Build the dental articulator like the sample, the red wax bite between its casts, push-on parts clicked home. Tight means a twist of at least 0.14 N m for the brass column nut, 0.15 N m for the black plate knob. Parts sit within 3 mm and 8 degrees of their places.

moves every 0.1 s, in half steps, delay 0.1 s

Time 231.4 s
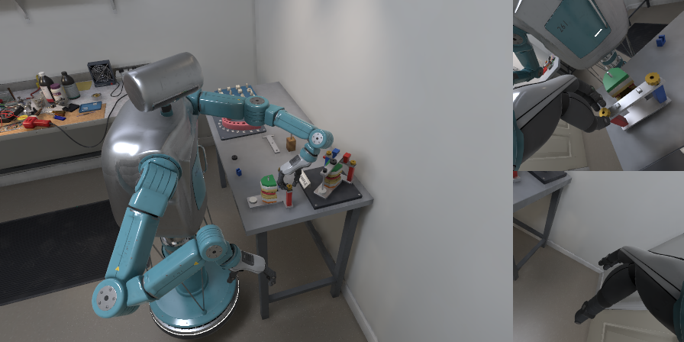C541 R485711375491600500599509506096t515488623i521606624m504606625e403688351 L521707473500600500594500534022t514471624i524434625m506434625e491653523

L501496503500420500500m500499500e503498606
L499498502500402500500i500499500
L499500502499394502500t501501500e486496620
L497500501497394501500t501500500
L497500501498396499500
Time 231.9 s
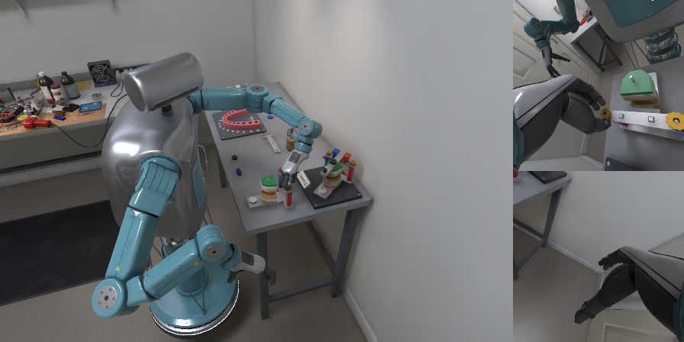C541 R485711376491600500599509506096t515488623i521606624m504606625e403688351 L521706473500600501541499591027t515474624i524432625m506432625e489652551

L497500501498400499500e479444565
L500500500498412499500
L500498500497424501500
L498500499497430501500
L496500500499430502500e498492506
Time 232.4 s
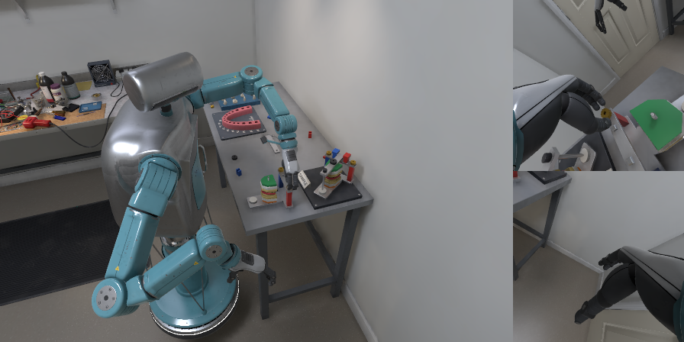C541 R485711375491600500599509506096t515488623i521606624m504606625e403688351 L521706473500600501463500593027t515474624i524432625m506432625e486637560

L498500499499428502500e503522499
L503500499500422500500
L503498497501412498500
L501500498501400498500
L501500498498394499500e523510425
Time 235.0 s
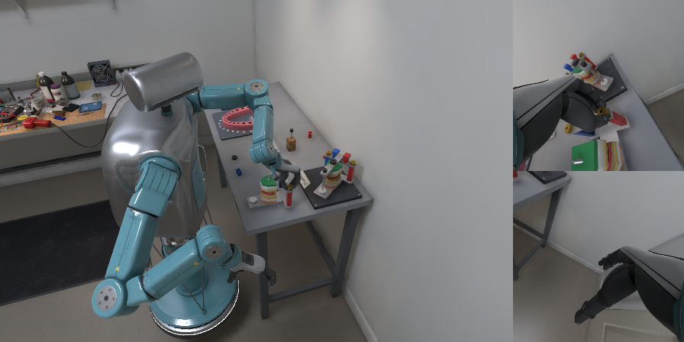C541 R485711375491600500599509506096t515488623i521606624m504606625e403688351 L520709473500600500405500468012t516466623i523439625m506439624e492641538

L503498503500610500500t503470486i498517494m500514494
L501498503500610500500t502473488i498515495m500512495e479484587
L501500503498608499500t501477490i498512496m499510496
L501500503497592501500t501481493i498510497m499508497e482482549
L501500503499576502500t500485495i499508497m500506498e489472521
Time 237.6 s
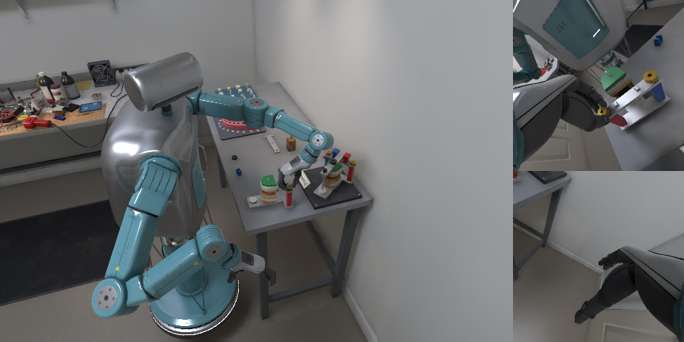C541 R485711375491600500599509506096t515488623i521606624m504606625e403688351 L521709473500600500596500528016t515469624i524439626m506438625e490654517

L498498499t500501500i500498500m500498500
L500492500500496500500t500502500i500497500m500497500
L500488500500490500500t500504500i500494500m500495500
L500488500500472500500t500505500m500497500
L500490500500450500500t500503500m500498500e506496574
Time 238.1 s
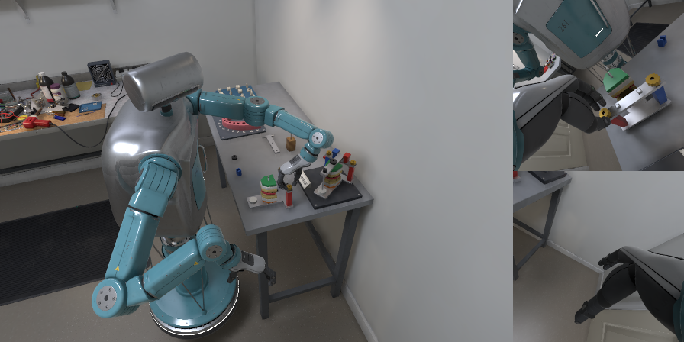C541 R485711375491600500599509506096t515488623i521606624m504606625e403688351 L521707473500600500593500537025t515473624i524433626m506433625e491654522

L499494502500426500500e505498602
L499498502500408500500
L499500502498400499500
L499500502498398499500i499500500e479492611
L497500501498398499500
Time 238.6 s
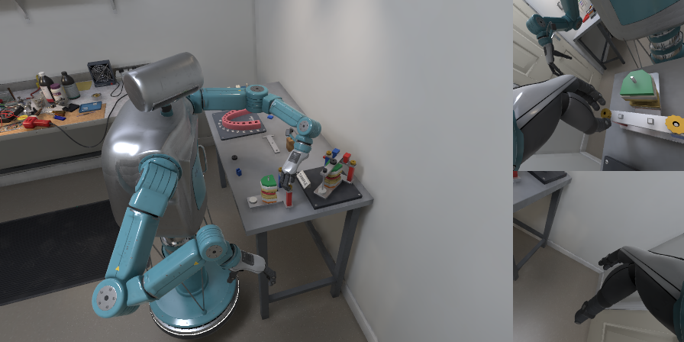C541 R485711376491600500599509506096t515488623i521606624m504606625e403688351 L521706474500600501538499592027t515474624i524432626m506432625e490653549

L498498499497400501500e480458574
L498500499497412501500
L498500499497422501500e490438524
L498500499498428499500
L498498499500432500500e497442492
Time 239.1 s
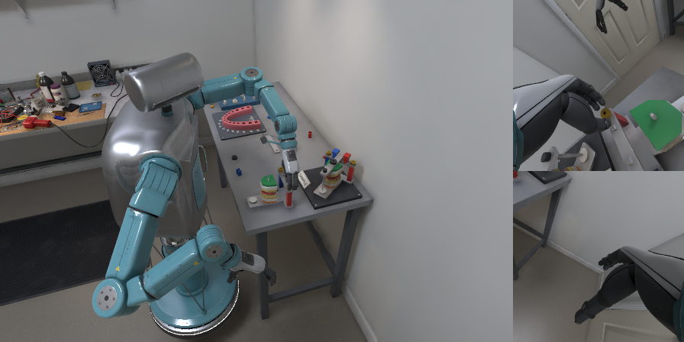C541 R485711375491600500599509506096t515488623i521606624m504606625e403688351 L520706474501600500462500593027t515474624i523432626m506432625e486640561

L498500499499434502500
L500500500499432502500
L501500498500418500500e510502476
L501500498500404500500
L502498496498398499500e520506437
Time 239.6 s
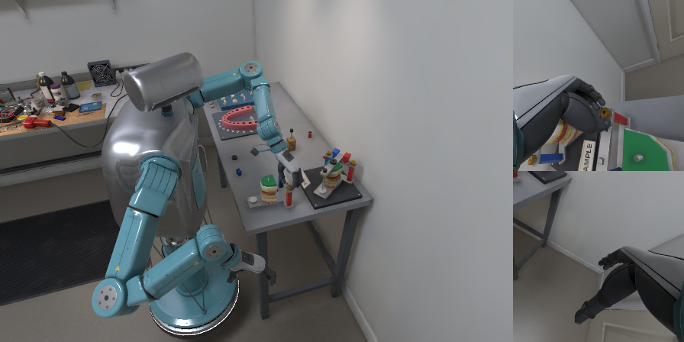C541 R485711376491600500599509506096t515488623i521606624m504606625e403688351 L520706473499600500411499546027t515474624i523432626m506432625e488636554

L503500499499398497500
L501500498501398498500e518506412
L501502498502400501500
L501504498502410501500
L498510499502428501500
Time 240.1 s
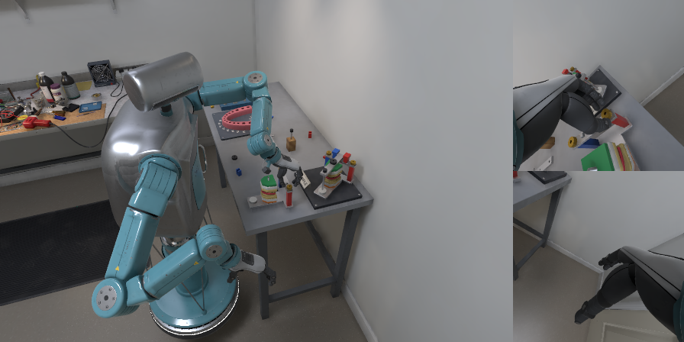C541 R485711375491600500599509506096t515488623i521606624m504606625e403688351 L520707473500600500408500460027t515474624i523432626m506432625e492640534

L498512499500456500500e501512461
L500514500500482500500
hold
L500504500500500500500
hold
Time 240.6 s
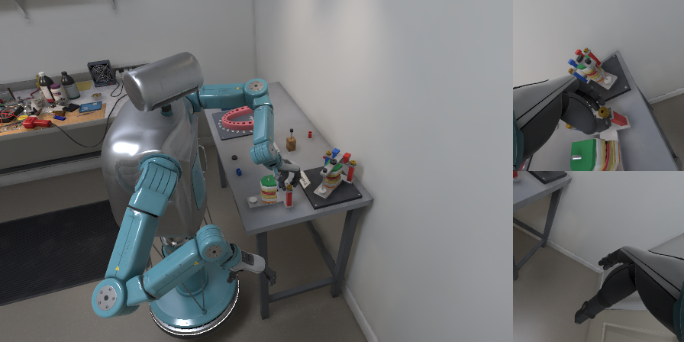C541 R485711375491600500599509506096t515488623i521606624m504606625e403688351 L520709473500600500418500443027t515474624i523432626m506432625e492642528

hold
Lt501497500i500504500m500502500
L502500501t501495500i500506500m500505500
Li500506500
L502500501500502500500t500496500i500504500m500505500
L500500500500520500500t500493498i500505498m500503499
L500500500500542500500t502476491i498513495m499510495
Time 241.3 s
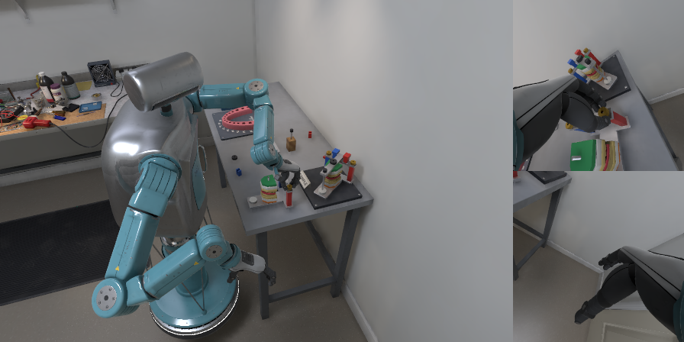C541 R485711375491600500599509506096t515488623i521606624m504606625e403688351 L521709473500600500417500445017t515470624i524437626m506438625e492641530

L499500502500570500500t505463482i497519492m499516491
L499500502500592500500t504467484i497517493m499514492e493480579
L501500503500602500500t503469485i497518493m500514493
L501498503500606500500t502471487i497517494m500514494e481484585
L501498503499606502500t501473488i497516494m500512495
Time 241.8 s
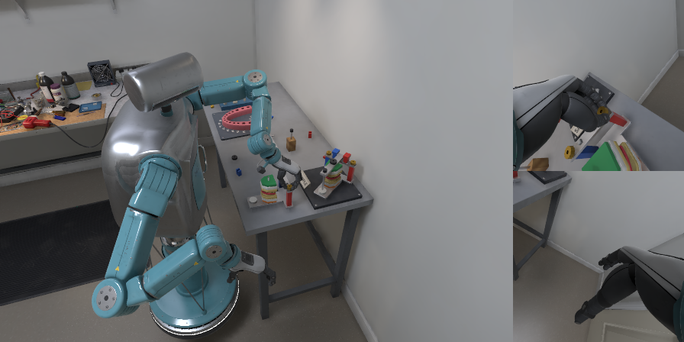C541 R485711376491600500599509506096t515488623i521606624m504606625e403688351 L520709473500600500401500515011t517466623i524439625m505440624e489638549

L501500503499604502500t501477491i498514495m500510496e480482559
L502500501500588500500t500482493i498511496m500508497e485476535
L502500501498570499500t499486495i498509497m501506498e491470511
L502500501499560502500t499489496i498508497m501505498
L502500501500558500500t498491497i499507498m501504498
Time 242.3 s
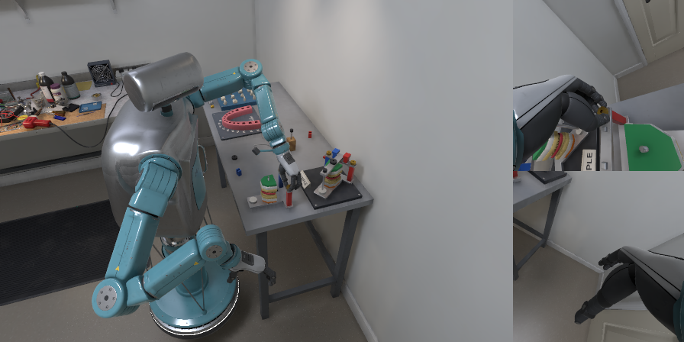C541 R485711375491600500599509506096t515488623i521606624m504606625e403688351 L520709474500600500442500581012t516467623i524439625m506439625e486632557

L502500501500558500500t499490497e503548514
L502500501500560500500t499485495i498509497m500506497e502580520
L502500501500562500500t500481494i497510497m499508497e503594508
L500500500500574500500t500481493i497511496e507594483
L502500501500590500500
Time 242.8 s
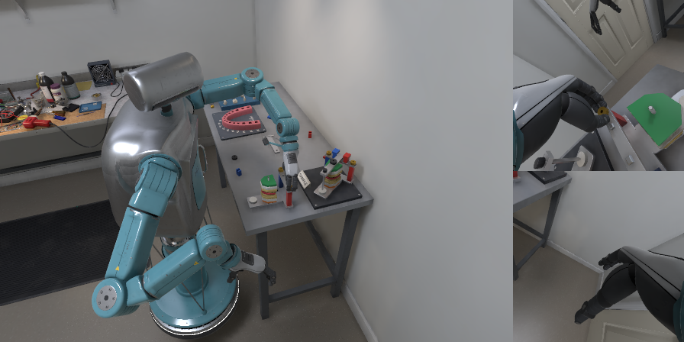C541 R485711376491600500599509506096t515488623i521606624m504606625e403688351 L521709474500600500492500600013t516467623i524439625m506439624e487650558

L502500501500600500500t500483494
L503500499499604497500i498511496
L501500498501606498500
L501500498501608498500t499485495m501507497e512486368
L501500498501594498500i498510497
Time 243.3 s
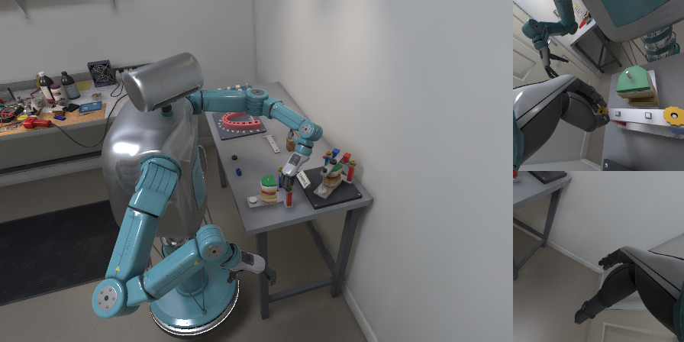C541 R485711376491600500599509506096t515488623i521606624m504606625e403688351 L521709474499600499574501567012t516467624i524439625m505439624e492656532

L501498498501574498500
L500498500503546499500i499509497m500506497
Lt500486495i499508497
L500500500503504497500m500505498
Lt500486496i498507498
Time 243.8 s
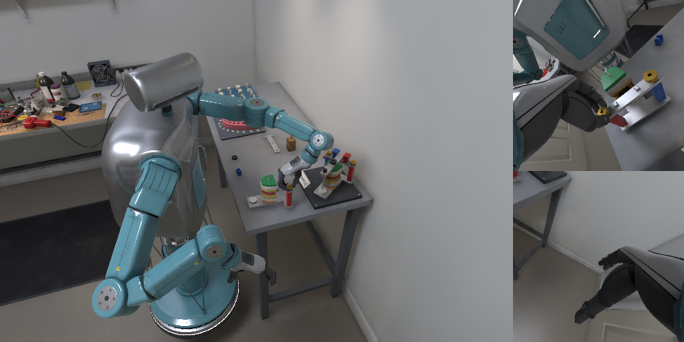C541 R486711375491600500599509506096t515488623i521606624m504606625e403688351 L521709473499600499596502527013t515468624i524440625m506439624e491655517

Lt500487496i498506498
L500498500t500494498i499503499m500502499
Lt500501500i501500500m500500499
L498498499t500501500i500499500m500499500
Lt500501500i500498500m500498500
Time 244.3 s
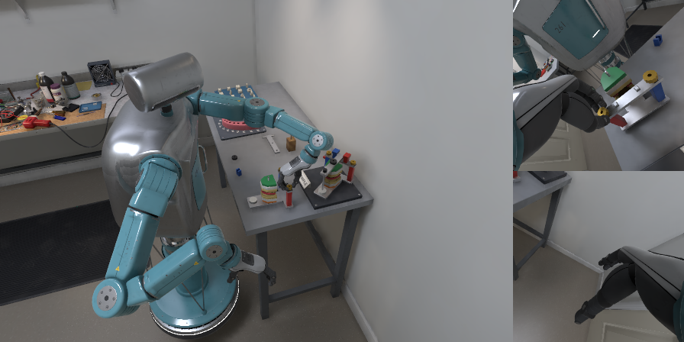C541 R485711376491600500599509506096t515488623i521606624m504606625e403688351 L521709473500600500596500527016t515469624i524439625m507438624e491654518

L500494500500498500500t500501500i500498500m500498500
L500490500500492500500t500503500i500496500m500496500
L500488500500476500500t500503500
L500488500500458500500i500496500e507492560
L501492503500430500500m500498501e506494594
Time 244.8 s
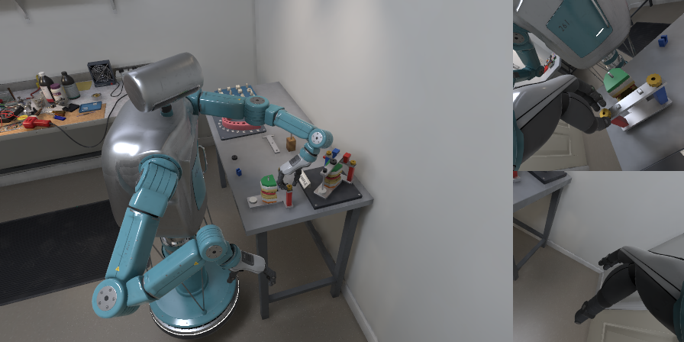C541 R485711375491600500599509506096t515488623i521606624m504606625e403688351 L521707473500600500592500538023t515473624i524435625m507434624e492653525

L499498502500404500500i500498500e499500621
L499500502498390499500
L499500502498388499500m500499500
L498500499497394501500e477474597
L498500499497404501500t500501500e480448568
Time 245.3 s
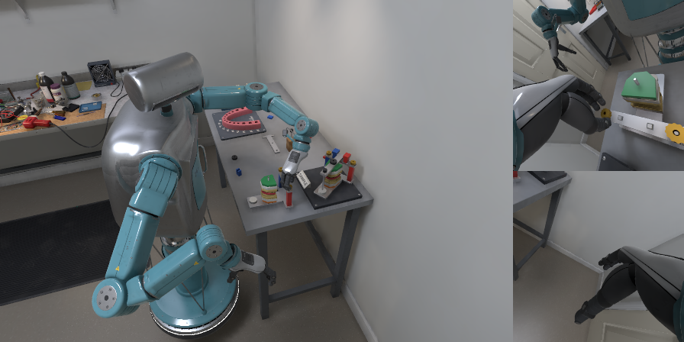C541 R485711376491600500599509506096t515488623i521606624m504606625e403688351 L521706474500600501528499596026t515474624i524433625m507432625e488651554

L500500500498412499500
L498500499498422499500
L496500498497430501500
L498500499499432502500e497464497
L498500499499430502500e501492498
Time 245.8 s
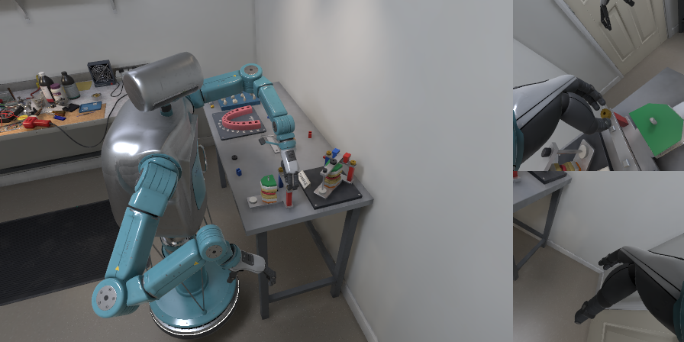C541 R485711375491600500599509506096t515488623i521606624m504606625e403688351 L520706473500600500457500590027t515474624i524432625m507432625e486636560

L500500500500424500500
L503498499500420500500
L502496496501408498500
L501500498500396500500e521510435
L501500498498388499500
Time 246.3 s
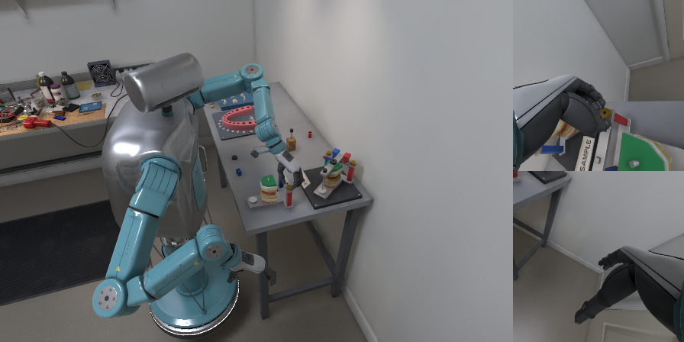C541 R485711376491600500599509506096t515488623i521606624m504606625e403688351 L520706473499600501407499537027t515474624i524432625m507432625e489639551

L501500498501386498500e519510404
L499504497501400498500
L499508497502420501500
L500514500502450501500
L500516500500478500500e500506478
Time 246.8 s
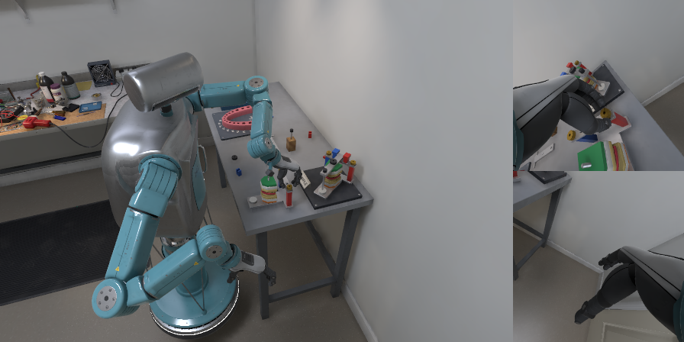C541 R485711375491600500599509506096t515488623i521606624m504606625e403688351 L520707473500600500411500454027t515474624i524432625m507432625e492643532

L499512502500494500500e500500496
hold
hold
L501500498
Lt500499500i500501500m500501500
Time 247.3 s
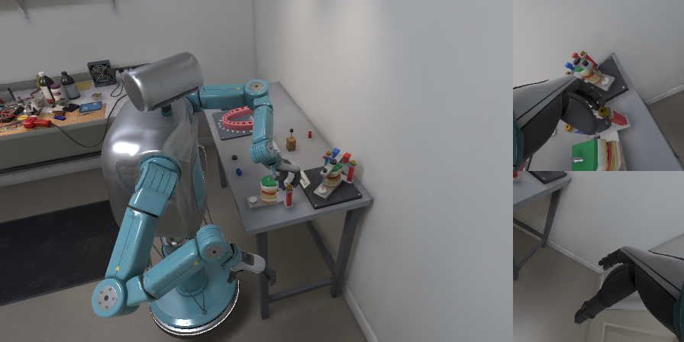C541 R485711375491600500599509506096t515488623i521606624m504606625e403688351 L520709473500600500414500449027t515474624i524432625m507432625e492644531

Lt500496500i500505500m500505500
L502500501
Lt500496500i500505500m500505500
L502502501500502500500t500496500
L500500500500516500500i500501500m500501500
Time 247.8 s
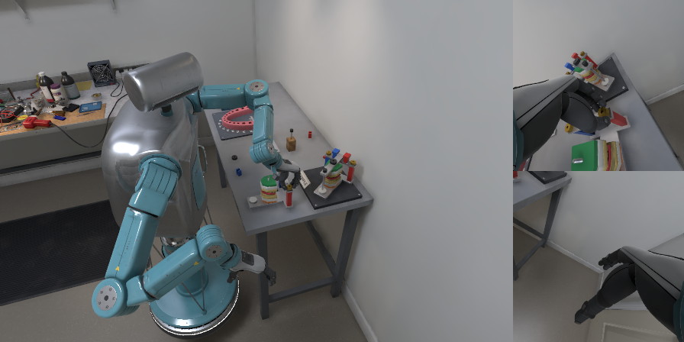C541 R485711376491600500599509506096t515488623i521606624m504606625e403688351 L521709473500600500414500449018t515470624i524438626m507437625e492644531

L500500500500536500500t501488497i499506498m499506498
L502500501500562500500t503473489i497514494m499514493
L501500503500586500500t504467484i497518493m499517491e492482577
L501500503500600500500t503472488i497514495m500513494
L501500503500604500500t501473488m500513494e481484585
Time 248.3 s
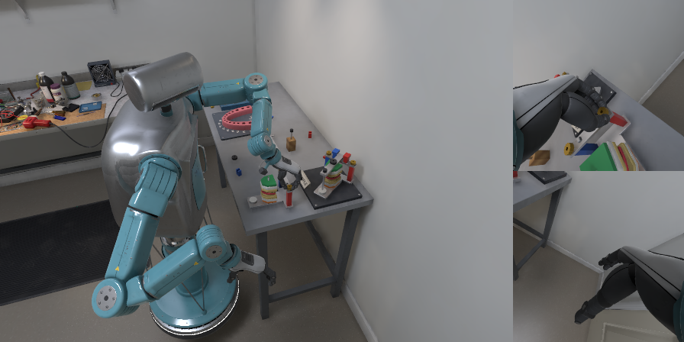C541 R485711376491600500599509506096t515488623i521606624m504606625e403688351 L520709473500600500400500508012t517466623i524440625m506440624e490641546

L502500501500602500500t500476490m500512495
L502500501499600502500t499479492i498512496m499510496e480482557
L500500500499590502500t498484494i499509497m499508497e485468531
L499500502498574499500t498487496i499508498m499507498
L502500501498562499500t498489497i499507498m500506498
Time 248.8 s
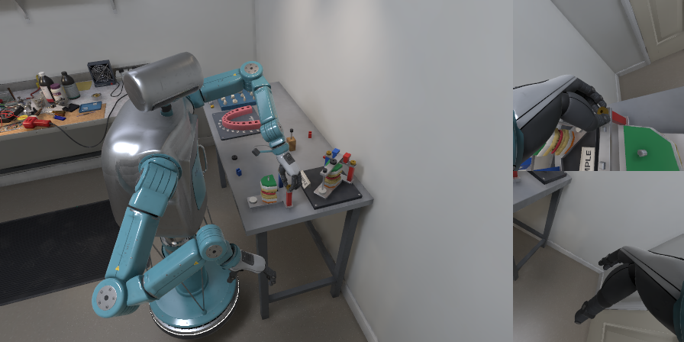C541 R485711375491600500599509506096t515488623i521606624m504606625e403688351 L520709473500600500439500579013t516467624i524439625m506439625e486635558

L504500502500560500500t498490497
L502500501500562500500t498491497i499506498m501505498e503548508
L502500501500564500500t498491497i499505498m500504498e506578507
L502500501500566500500i499505499e507588494
L502500501500580500500t499489497
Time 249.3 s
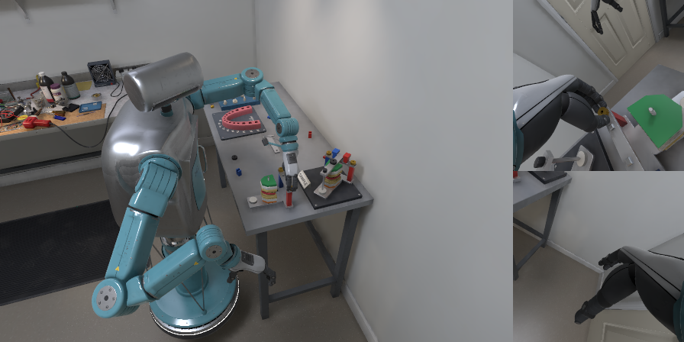C541 R485711376491600500599509506096t515488623i521606624m504606625e403688351 L521709473500600500491500600014t515468624i524439625m506440625e487648559

L502500501500596500500t499486496i499508498m500506498
L502500501500604500500
L503500499500604500500t499488496
L501500498501604498500t498490497i498506498m500506498
L501500498501602498500t498492497m500505498
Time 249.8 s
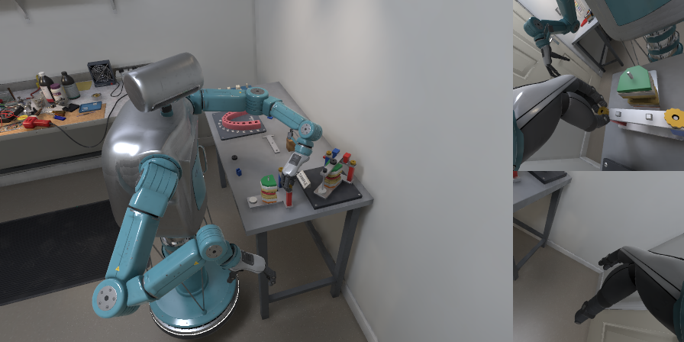C541 R485711376491600500599509506096t515488623i521606624m504606625e403688351 L521709473500600499572501569013t515467624i525439626m506439625e491656537

L501500498503588499500t498494498i498505498m500504498
L500500500503566499500t498494498
L500500500503536499500t498493498
L502500501503514499500t499488496i499507498m500505498
Lt499485495i499508497m500507497
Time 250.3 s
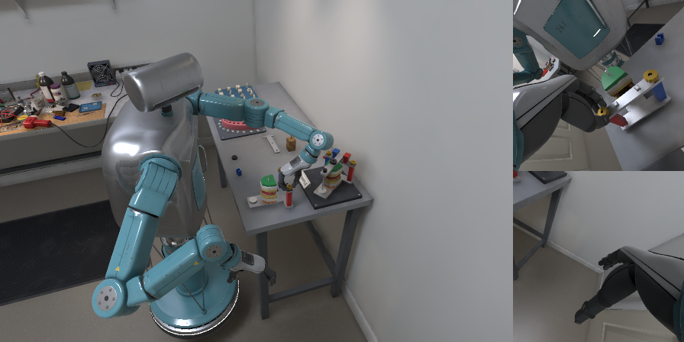C541 R485711376491600500599509506096t515488623i521606624m504606625e403688351 L521709473499600499596501527014t515468624i524439625m506439625e491655517

Li499509497
Lt500489497i499507498m500506498
L500498500503500499500t500496499i499502499m500502499
Lt500501500i499499500m500499500
L498498499t500501500i499498500m500499500
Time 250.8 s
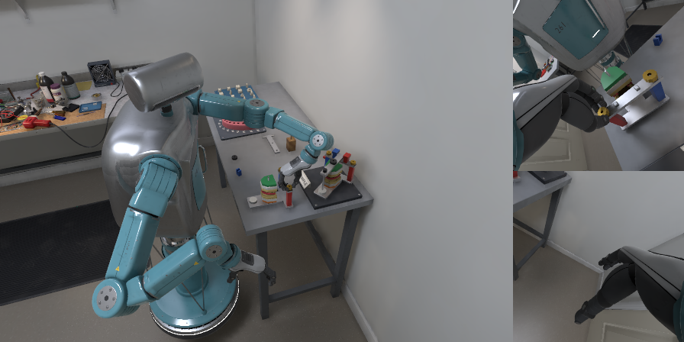C541 R485711375491600500599509506096t515488623i521606624m504606625e403688351 L521709473500600500596500527015t514468624i524438625m506438625e491655517

Lt500502500i500498500m500498500e501490503
L500492500500496500500t500502500i500498500m500498500
L500488500500490500500t500504500i500496500m500496500
L500488500500472500500t500503500i500496500m500496500
L499490502500450500500t501502500
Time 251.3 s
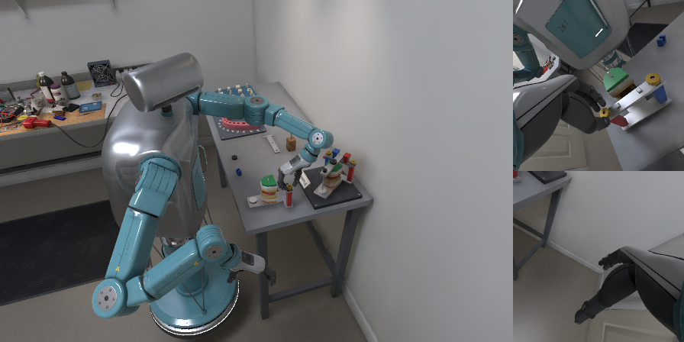C541 R485711375491600500599509506096t515488623i521606624m504606625e403688351 L521707473500600500593500536024t514473624i524434625m506434625e491653521

L501494503500426500500t501501500m500498500
L499498502500408500500
L499500502498398499500e488498621
L499500502498396499500
L499500502498398499500
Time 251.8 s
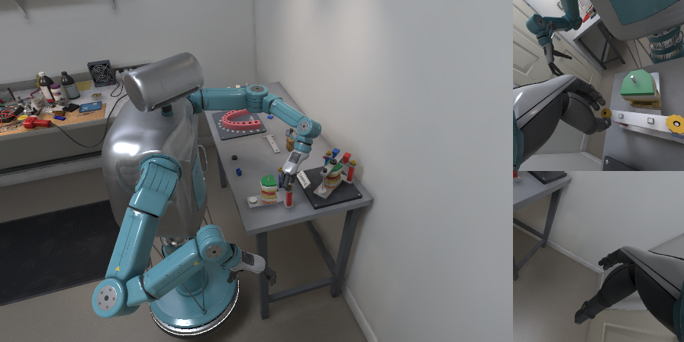C541 R485710376491600500599509506096t515488623i521606624m504606625e403688351 L521706474501600501538499592026t515473624i524433625m506432625e490653549

L498500499497402501500e481464570
L498498499497412501500e484440548
L498498499497422501500
L498500499498428499500
L498502499499428502500e498484506
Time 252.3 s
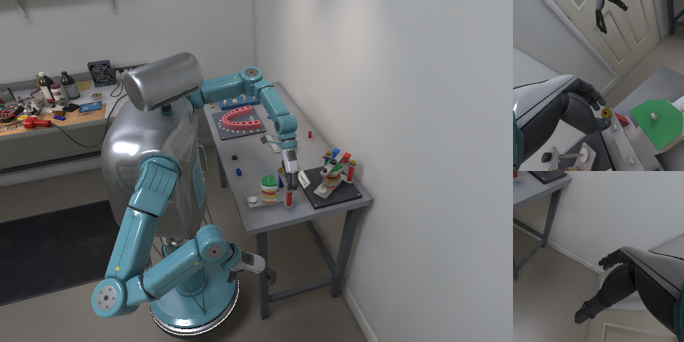C541 R485711375491600500599509506096t515488623i521606624m504606625e403688351 L521706474501600500462500593026t515473624i524433625m506432625e486640560

L499500497499428502500e501526503
L501500498500424500500e504542495
L503498499501414498500
L501500498500402500500
L501500498498396499500e522510431
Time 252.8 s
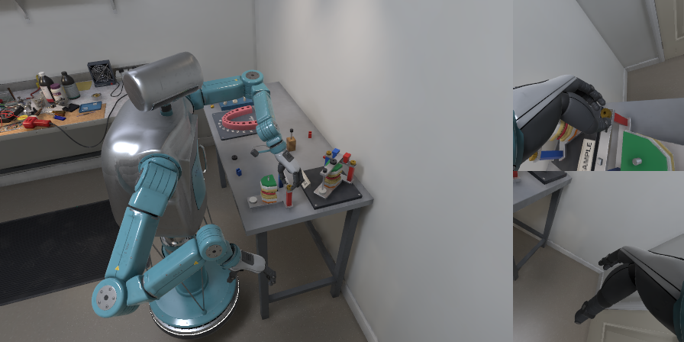C541 R485711376491600500599509506096t515488623i521606624m504606625e403688351 L520707473499600500410499543026t515473624i524433625m506432625e488646556

L501500498499398497500
L501504498501412498500
L500510500502432501500
L500514500502460501500e506508461
L500514500502482501500
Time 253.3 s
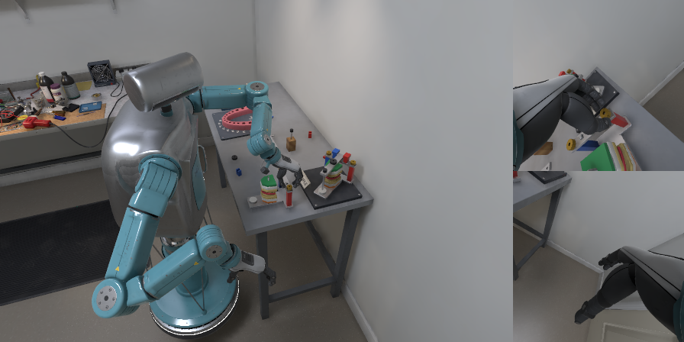C541 R485711375491600500599509506096t515488623i521606624m504606625e403688351 L520708473500600500403500475026t515473624i524433625m506432625e492650540

L500508500
L500504500500500500500
hold
hold
L502500501t500498500i500503500m500503500
Lt500496500i500505500m500505500
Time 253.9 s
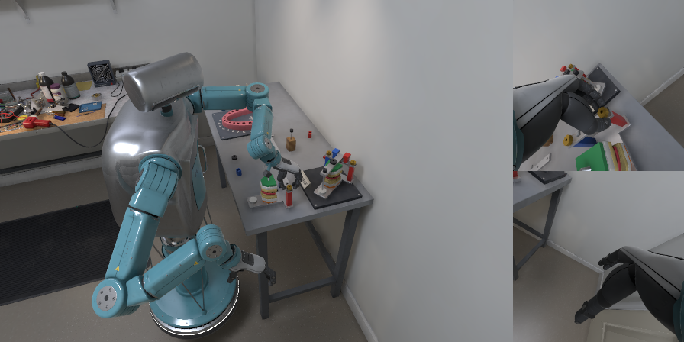C541 R485711375491600500599509506096t515488623i521606624m504606625e403688351 L520709473500600500404500473026t515473624i524433625m506432625e492650539

Lm500505500
L502500501500504500500t500497501i500504500m500504500
L500500500500520500500t500497501
L499500502500540500500t500494498i499503499m500503498
L499502502500570500500t502481493i498509497m500509496e490488561
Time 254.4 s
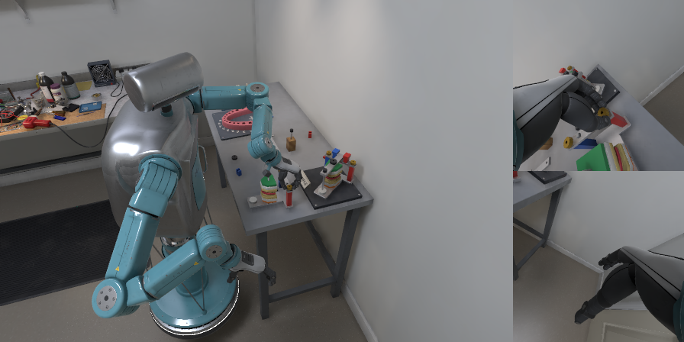C541 R485711375491600500599509506096t515488623i521606624m504606625e403688351 L521709473500600500401500483016t515469625i524438625m506438626e491650543

L501502503500594500500t502478491i498511496m500511495
L501500503500604500500
L501500503499606502500t501477491i498512496m499511495e478482567
L502500501499596502500t501475490i498513495m499512495
L502500501497582501500t501477491e490470524
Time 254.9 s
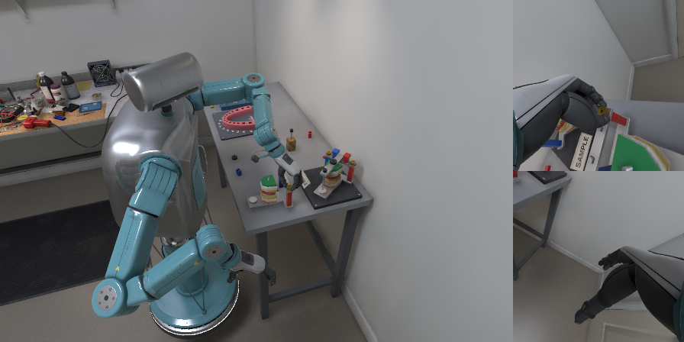C541 R485711375491600500599509506096t515488623i521606624m504606625e403688351 L521709473500600501422499563012t516467623i524439625m506440624e487646560

L502500501498574499500t501479492i498511496m500510496
L502498501500572500500t500481493i498509497m500509496
L502498501500572500500t500483494i498508497m500508497
L503498499500574500500t500485495m500507497e504564486
L502500501500584500500t499486495i498507497
